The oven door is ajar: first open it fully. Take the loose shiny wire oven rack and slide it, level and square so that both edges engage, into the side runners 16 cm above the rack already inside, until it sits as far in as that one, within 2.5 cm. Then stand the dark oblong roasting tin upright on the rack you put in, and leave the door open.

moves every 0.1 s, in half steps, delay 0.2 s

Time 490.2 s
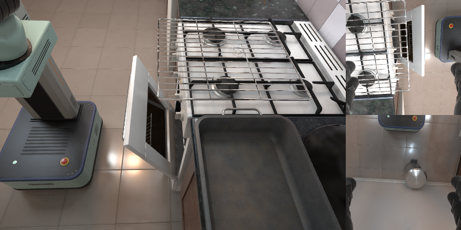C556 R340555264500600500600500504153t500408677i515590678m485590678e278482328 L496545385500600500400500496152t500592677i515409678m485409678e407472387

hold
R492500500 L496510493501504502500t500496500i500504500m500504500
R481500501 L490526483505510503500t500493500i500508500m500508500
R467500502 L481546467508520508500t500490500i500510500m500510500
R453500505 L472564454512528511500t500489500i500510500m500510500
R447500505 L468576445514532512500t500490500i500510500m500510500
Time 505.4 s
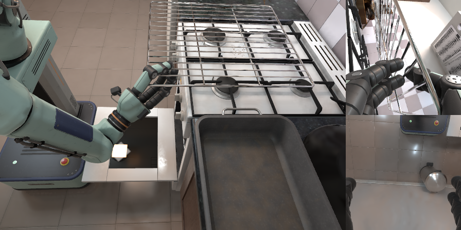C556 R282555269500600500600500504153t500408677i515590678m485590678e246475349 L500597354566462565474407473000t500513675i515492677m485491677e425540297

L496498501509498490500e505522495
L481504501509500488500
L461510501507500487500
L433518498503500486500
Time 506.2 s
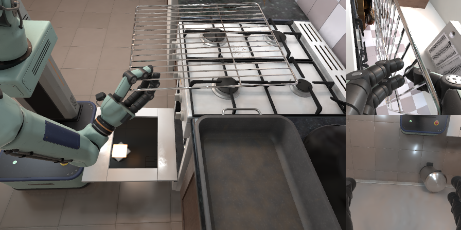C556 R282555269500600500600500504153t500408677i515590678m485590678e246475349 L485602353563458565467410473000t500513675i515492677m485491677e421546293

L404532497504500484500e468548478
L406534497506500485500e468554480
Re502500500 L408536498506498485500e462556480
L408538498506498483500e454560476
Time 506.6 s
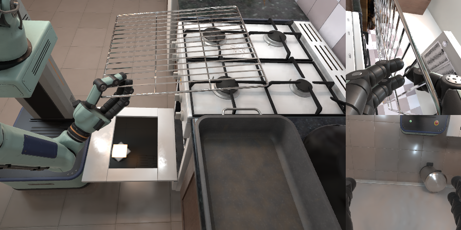C556 R282555269500600500600500504153t500408677i515590678m485590678e246475349 L465609352561455566462411475000t500513675i515492677m485491677e414553289

Re500494500 L406540495504498483500e451562482
L408542496506500485500
L408542496506500485500
L408542496505498487500
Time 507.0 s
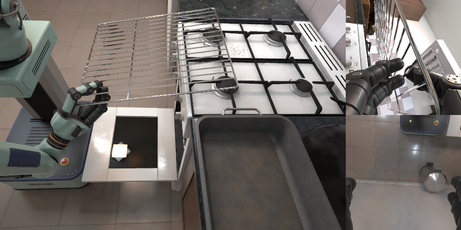C556 R282555269500600500600500504153t500408677i515590678m485590678e246475350 L445618351558452566456414475000t500513675i515492677m485491677e406563285

L408542498505498489500
L408540498e448552495
L408540498505498495500e451548498
L408540498506498500500
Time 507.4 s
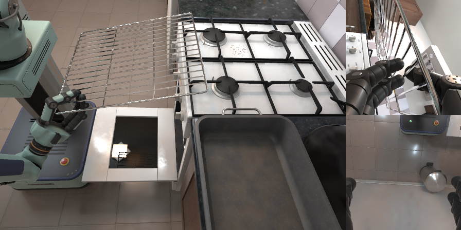C556 R282555269500600500600500504153t500408677i515590678m485590678e246475349 L426627350556449566453416475000t500514675i515492677m485491677e395574283

L412544499507498504500
L423550502505498505500t500476487m500523488
L439560504504498507500
L459574506506500510500e472564514
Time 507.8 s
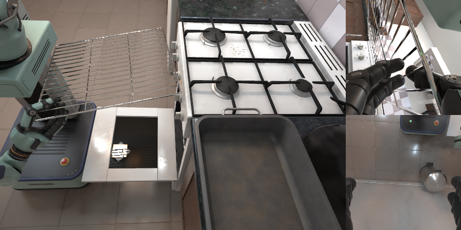C556 R282555269500600500600500504153t500408677i515590678m485590678e246475349 L408636349558452566456414475001t500515676i515493676m485492677e384583283

L479584509506500510500e481572518
L503586511506500510500t500473486i500521490m500521489e491570520
L524582510506500508500e495564521
L549572510507500506500e509556521
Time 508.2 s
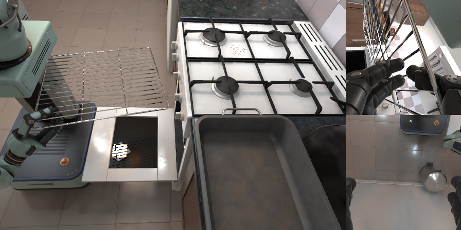C556 R282555269500600500600500504153t500408677i515590678m485590678e246475350 L401652350562458566465410476001t500516676i515493676m485492677e378595285

L563560511505500503500e520548519
L562544509e521534515
L548530508506500500500e513530514
L526514504e500516508
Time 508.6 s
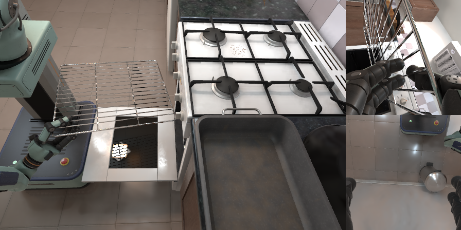C556 R282555269500600500600500504153t500408677i515590678m485590678e246475350 L411667351564462567471407476001t500516676i515493676m485492677e382606289

hold
hold
L500498502508502494500
hold
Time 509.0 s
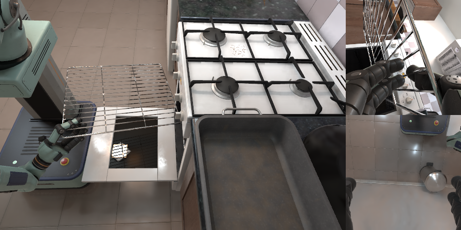C556 R282555269500600500600500504153t500408677i515590678m485590678e246475349 L416670352565464567472407476001t500516676i515492676m485492677e385609290

Li500520490
L501496502509500496500
hold
hold
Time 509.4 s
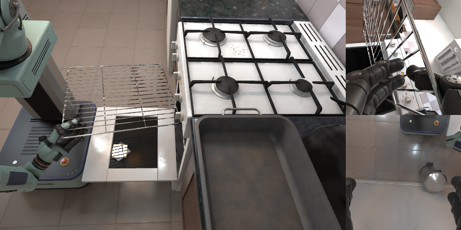C556 R282555269500600500600500504153t500408677i515590678m485590678e246475349 L415670352565463566472407476001t500516676i515492676m485492677e384610291

hold
hold
L500496502
hold
Lt500473485i500520491
L501496502
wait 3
R500502500 L500498502
R500512500e500512500 L500508502e500510498
R500526500e500528500 L500522502e500526498
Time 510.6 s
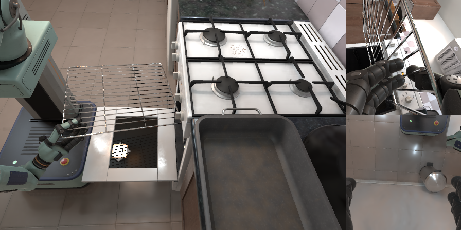C556 R282555269500600500600500504153t500408677i515590678m485590678e246475349 L416670352565462566472407475001t500516676i515492676m485492677e384610291

R500540500e500542500 L501538502e496540499
R498550500e500546500 L500548502e487550501
R498560500e499548498 L500556502i500519492e484558504
R500556500e499546498 L500554502e484556504
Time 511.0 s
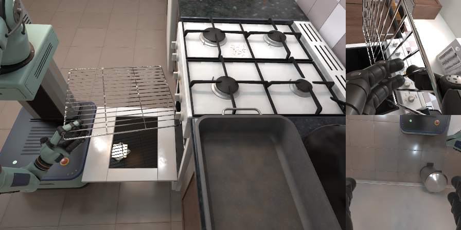C556 R282560269500600500600500504153t500408677i515590678m485590678e246480349 L416675352565463566473407475001t500516676i515492676m485492677e385614291

R500548500e500544500 L501546502e487548501
R500544502e500544500 L501544502e489546501
R500544502e500544500 L500542502e490544500
R500546500e500544500 L500542502e488546499
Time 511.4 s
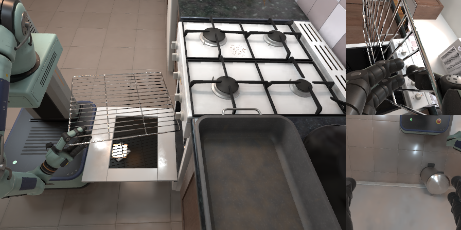C556 R282571269500600500600500504153t500408677i515590678m485590678e246490349 L416687352565463566472407475002t500516676i515492676m485491677e385626291

R500544500e500546500 L501542502e490544500
R500544500e500546500 L501542502e490546500
R498546500e500546500 L500542502e490546500
R500542500e500546500 L500538502e490542498
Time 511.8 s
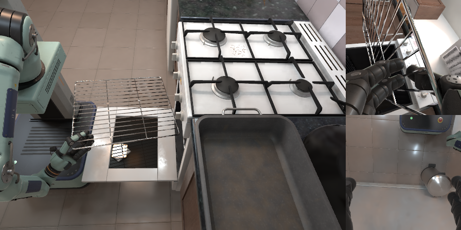C556 R282581269500600500600500504153t500408677i515590678m485590678e246499349 L416696352565463566472407475002t500516676i515492676m485491677e385635291

R500530500e500542502 L500530502e493534496
R500516500e500524502 L501514502e490520498
Le490508500
hold
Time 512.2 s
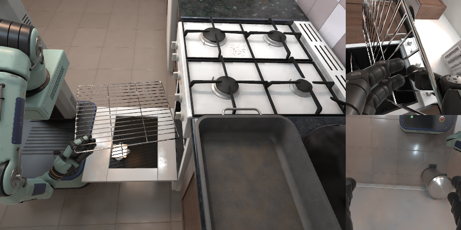C556 R282589269500600500600500504153t500408677i515590678m485590678e246509349 L415704352565463566473407475002t500516676i515492676m485491677e385644291

L500500502
Lt500472485i500518493m500522489
hold
hold
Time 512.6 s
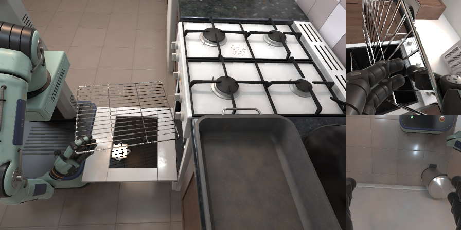C556 R282590269500600500600500504153t500408677i515590678m485590678e246510349 L416705352565463566472407475002t500516676i515492676m485491677e385645291

L501498502508502494500
L501498502511506490500
L501500502511512488500
L501500502511514488500
L501500502513514489500
